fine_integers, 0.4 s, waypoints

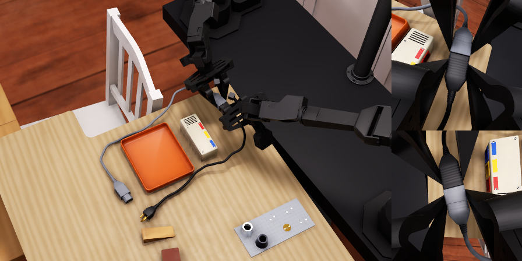R 302 -78 963, -7 48 -87, 99 10 -3, 29. L 298 -37 962, 7 -68 -73, -100 -10 -1, 29. Camera 972 773 2401, -32 -46 -83, -84 54 2
30229,-7773,96345,-18284,-20027,-4487,2926,29814,-3714,96222,18823,-17105,7468,2887

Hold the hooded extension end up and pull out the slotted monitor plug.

29567,-6760,96918,-18056,-19926,-4643,1938,29078,-1935,96857,18829,-17137,7472,1890
